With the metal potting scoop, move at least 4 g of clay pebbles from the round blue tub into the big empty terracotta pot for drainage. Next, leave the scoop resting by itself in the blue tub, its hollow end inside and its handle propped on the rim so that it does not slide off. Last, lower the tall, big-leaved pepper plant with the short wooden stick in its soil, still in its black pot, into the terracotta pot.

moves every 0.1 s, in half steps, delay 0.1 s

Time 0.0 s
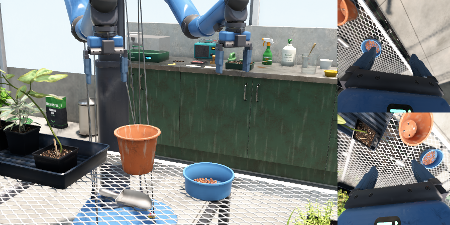C516 R456557528500600500592500538094e427523598 L556555568500600500592500538094e527522639

hold
R501500498500504500500 L501500498499504497500
R503502497499510497494 L500500494498512495495
R507506492498522495500 L501500485493526491500
R510510485497534492495 L501502479490540486489
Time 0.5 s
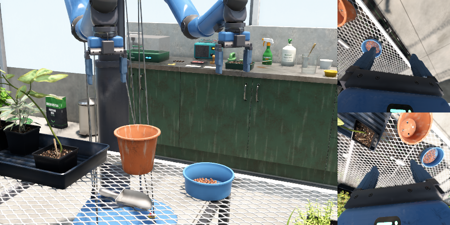C516 R457558527502600499595499530088e427523598 L556555567504600497596497528089e526523639

R512512481496546488500 L500504472489552479500
R514512480495552485494 L497502467489560472495
R514510480495556485500 L496500466490564470500
R512508479497556484495 L495498468492566469495
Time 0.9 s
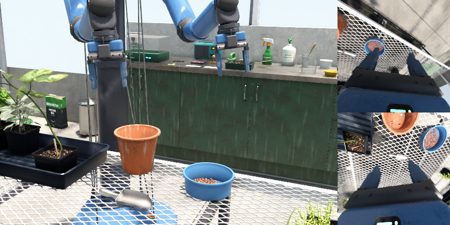C516 R460561522510599494599490492077e426523598 L556556560518597484597480486078e521527640

R512506481500556483500 L494498470496564466500
R513504483500554483495 L493498472498562465496
R512502485503552482500 L493496472500560466500
R510500485503552482495 L493494474501560464495
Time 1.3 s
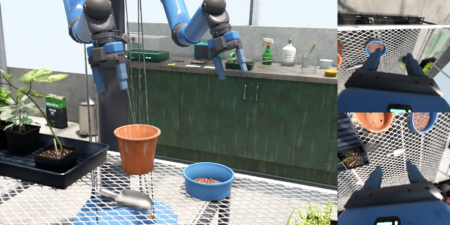C516 R462562518519597488585477453067e424524598 L554556553531590470572457445069e516531643

R510500485504552482500 L490494475503558463500
R512498485505552481495 L490496477505556459495
R509496486508552479500 L490494475507556458500
R509496486508550479495 L488496476507554458495
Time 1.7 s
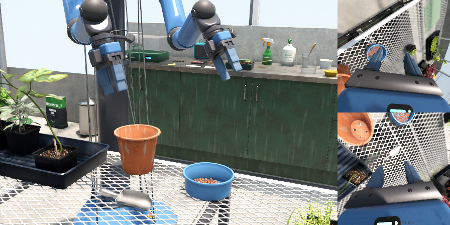C516 R465562515527595483556470423057e423525598 L552555548541580457526444421059e512536646

R510496485510550480500 L488494476508552456500
R509496486510550478495 L488496476511552455496
R509496486510550478500 L490496475513552454500
R509498486513550477495 L490498477512550451495
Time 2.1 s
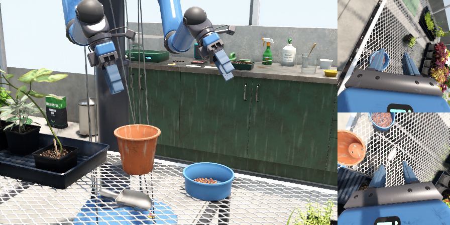C516 R467561511535591478518470406047e422525598 L549554542547569445475450417050e509539649

R510498485515548478500 L488498476512548451500
R510500485515548478496 L488500474515546450496
R508500484515546478500 L492500476514542452500
R508500486514540480500 L491500478510536457500
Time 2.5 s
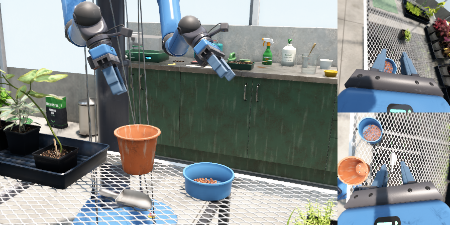C516 R469561508541587474479481404038e421525598 L547554537549556434433476430041e507541652

R507498488510530485500 L493500485508528467500
R505500493506520489500 L495502490507518477500
R501500496502510494500 L498500495502510488500
R500500500501504498500
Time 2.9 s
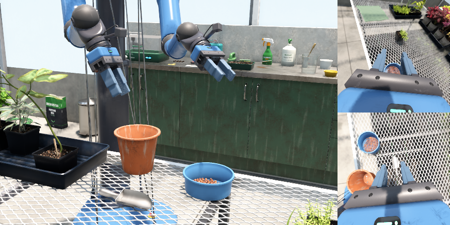C516 R470561506544585471462489408038e420525598 L546554534549550429420493440041e506542653

hold
L500498500500500500500
hold
R500502500 L500502500
R500508500e501508498 L499508502e500510500
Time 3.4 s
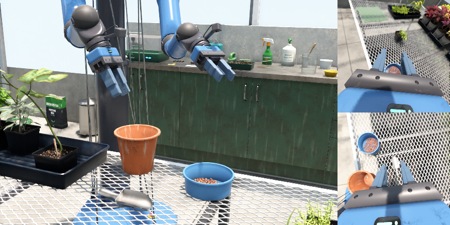C516 R470561506544585471461489408038e420525598 L546554534549550428420493441041e506543653

R500518500e501518498 L499518502e500522500
R500528500e501530498 L500528500e500530500
R500534500e500536500 L500536500e500536500
R500544500e500540500 L500544500e499540502
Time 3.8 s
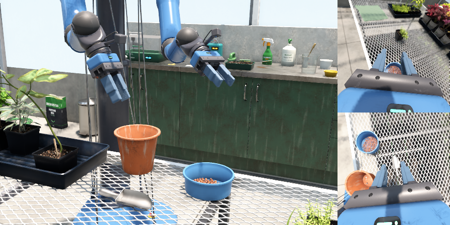C516 R470567506544585471461489408038e420531598 L546560534549550428420493441041e506549653

R500548500e500540500 L500548500e499542502
R499546502e500540500 L500546500e499542502
R499540502e500540500 L501540503e500540500
R499538502e500538500 L501538503e500540500
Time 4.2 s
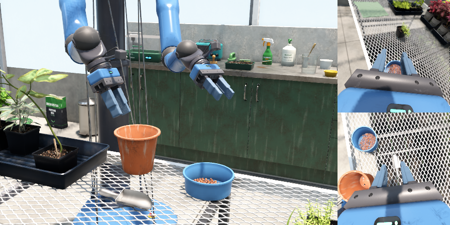C516 R470578506544585471461489408038e420540598 L546570534549550428420493441041e506558654

R499536502e501538498 L500536500e500540500
R500538500e501538498 L500538500e500540500
R500538500e501538498 L500538500e500540500
R500540500e500538500 L500540500e500540500
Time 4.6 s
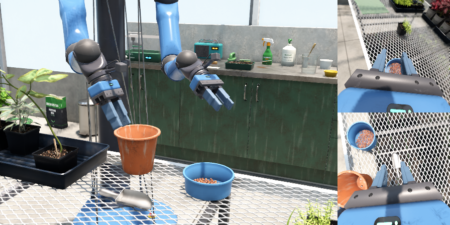C516 R470586506544585471461489408038e420549598 L546579534549550428420493441041e506566654

R499538502e500538500 L500538500e500540500
R499536502e500538500 L499536502e500540500
R500536500e501538498 L499534502e500540500
R500538500e501540498 L500540500e500540500
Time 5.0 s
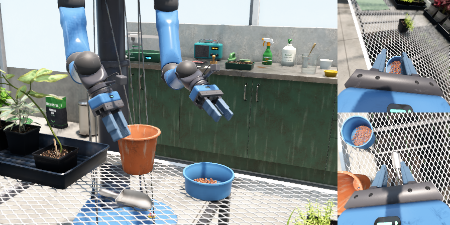C516 R470595506544585471461489408038e420558598 L546588534549550428420493441041e506575654

R500540500e500540500 L500542500e500540500
R499540502e500540500 L500538500e500540500
R499538502e500540500 L500538500e500540500
R500538500e501538498 L499538502e500540500
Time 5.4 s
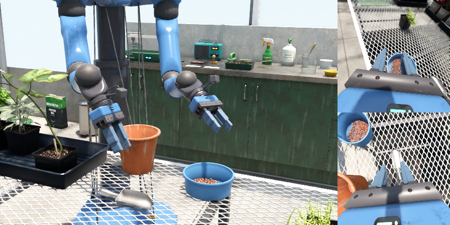C516 R470604506544585471461489408038e420567598 L546597534549550428420493441041e506584653

R500538500e501538498 L499538502e500540500
R500538500e500538500 L500538500e500540500
R499538502e500540500 L500538500e500540500
R499538502e500540500 L500538500e500540500
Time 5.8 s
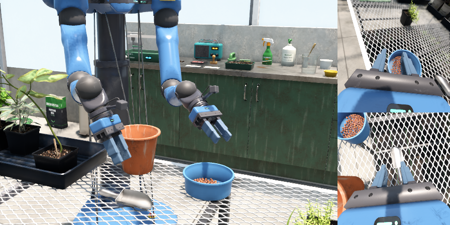C516 R470612506544585471461489408038e420575598 L546605534549550428420493441041e506593654

R500538500e501538498 L500536500e500540500
R500536500e501538498 L500536500e500540500
R500530500e501538498 L499530502e500540500
R499522502e501532498 L499522502e501534498
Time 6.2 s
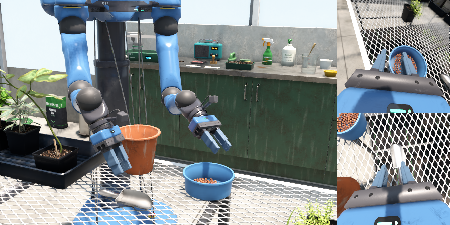C516 R470621506544585471461489408038e420584598 L546613534549550428420493441041e506601653

R500512500e501518498 L500512500e501520498
hold
hold
hold
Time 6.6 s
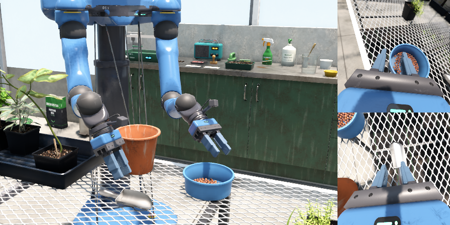C516 R470622506544585471461489408038e420586598 L546615534549550428420493441041e506604653

hold
R494508500 L501508496
R486518497 L505518493
R477532493 L509528488
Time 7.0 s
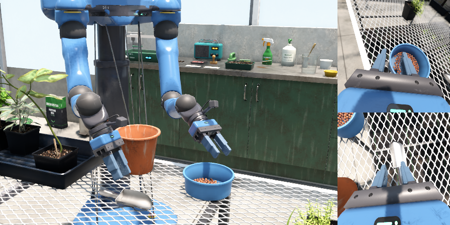C516 R468624505544585471461489408038e420587598 L547617533549550428420493441041e507603653

R471540491 L511536483
R471544493 L511538483
R475540493500502500500 L509536486
R481534495 L508532490
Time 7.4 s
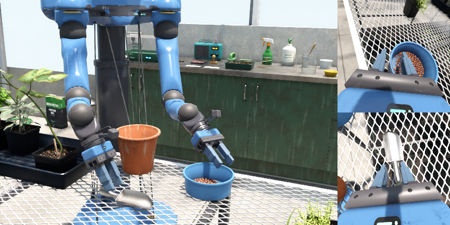C516 R462633504544585471461489409038e417588598 L549625529549550428420493441041e508601650

R484530496 L507530494
R488522498 L503522497
R492514499 L503514497
L501506498
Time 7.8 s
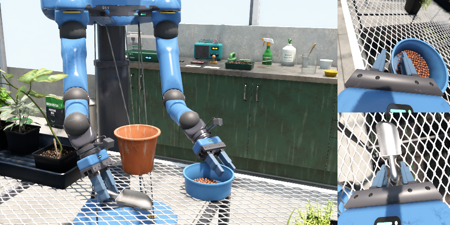C516 R460638503545585471461489409038e415588598 L550630528549550428420493441041e508600649

R497506501 L500502500
hold
R497506501502500501462 L500500500500500500460
hold
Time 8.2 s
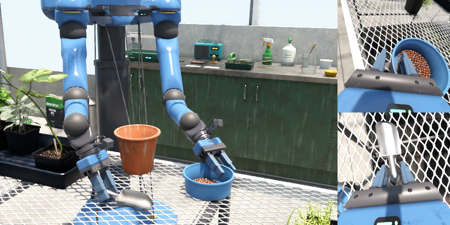C516 R460638503545585471460490409038e415588598 L550630528549550428420493441041e508600649

hold
R499506502499500502500
hold
R499504497
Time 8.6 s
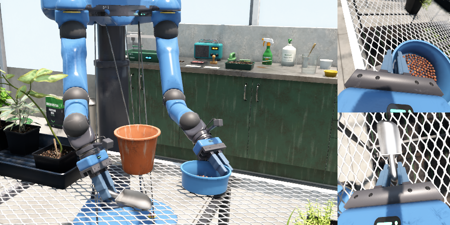C516 R460638503545585471460490409023e415588598 L550630528549550428420493441015e508600649

R499502497 L499500497
R503498499 L499498497
R508490501 L500494500
R516474504 L500486500
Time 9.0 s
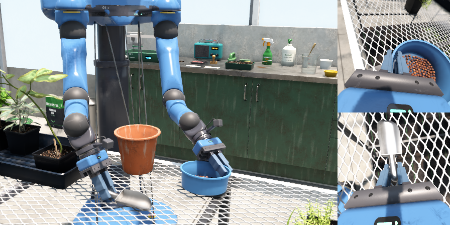C516 R460638503544585471461490409023e416588598 L550630528549550428420493441015e508600649

R521462506 L500482500
R525456507 L499478502
R525454507 L499478502
R525456507 L500480500
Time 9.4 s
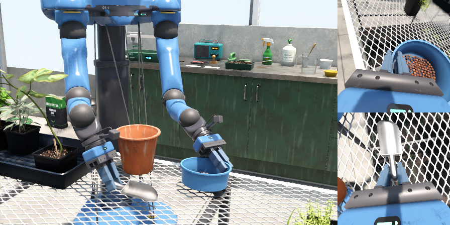C516 R466629504544585471461490409023e418587598 L550626528549550428420493441015e508600649

R521462506 L500482500
R516472504 L500486500
R511480504 L499490502
L499494502
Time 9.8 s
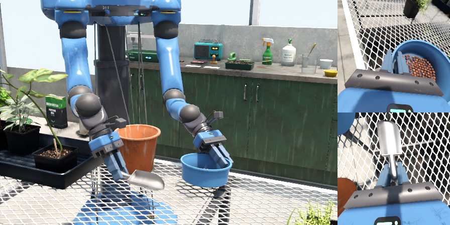C516 R469623505544585471460490409023e420586597 L550623528549550428420493441015e508600649

hold
hold
R500494500 L500494500
R499482502e500486500 L500484500e500484500
R499466502e499468502 L499468502e500468500
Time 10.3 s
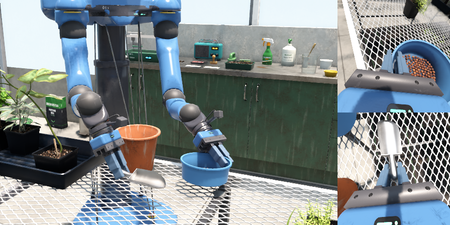C516 R470622505544585471461490409023e420585597 L550622528549550428420493441015e508599649

R499454502e500458500 L499452502e500458500
R499446502e501456498 L499446502e500458500
R499450502e500458500 L499450502e500460500
R500456500e500460500 L500458500e500460500
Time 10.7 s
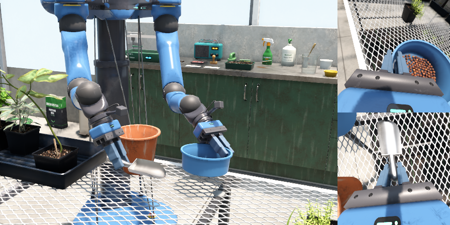C516 R470611505544585471461490409023e420576597 L550612528549550428420493441015e508589649

R500462500e500462500 L500462500e500462500
R500462500e500462500 L500462500e500462500
R499462502e500462500 L499460502e499462502
R499466502e499462502 L499466502e499462502
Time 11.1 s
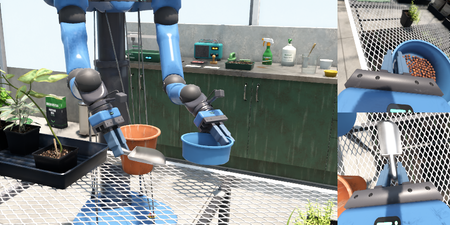C516 R470603505544585471461490409023e420567597 L550603528549550428420493441015e508581649

R499480502e499472502 L499480502e499470502
hold
hold
hold
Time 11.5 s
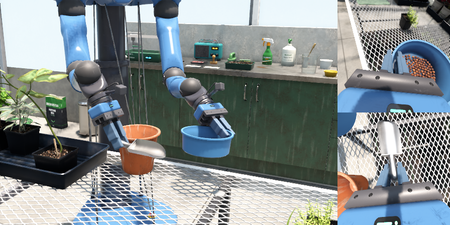C516 R469600506544585471461490409023e420563598 L550600528549550428420493441015e508577649

hold
R501496503
R506494513500498500500 L501498509499500497500
R514494526502494501500 L503498520499502491500
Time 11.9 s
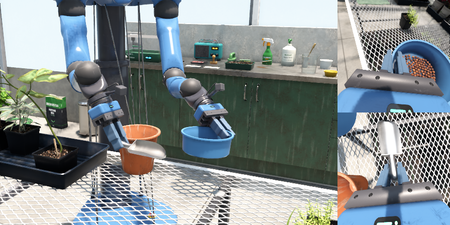C516 R470600506544585471461490409023e421564598 L550600528549550428420493441015e508578649

R522492549506490502500 L506498536499502485500
R534490568507488503500 L510500548500502478500
R544490583507486505500 L512502558499502474500
R547492590509484505500 L513502563501502470500
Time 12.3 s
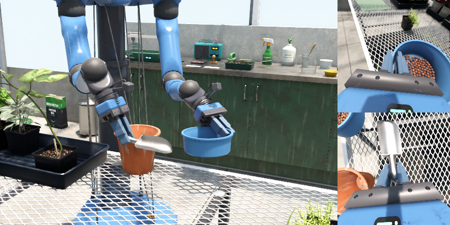C516 R476598517544587478468493406023e424569603 L552600536554543427419504442015e507585659

R549494591511484506500 L512504564499502468500
R550498589511484506500 L510504564499504468500
R549502591509484505500 L510506564501504468500
R546504592509484505500 L511506566500502466500
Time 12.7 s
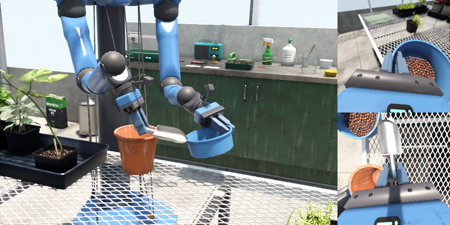C516 R487598537542590490480498402023e429574611 L554601550560529426420524444015e505593674

R544510593511484506500 L511508568501502464500
R541514597511484506500 L510508570501504462500
R536520597508484507500 L509508572501504462500
R530526597508486507500 L507508573501504462500
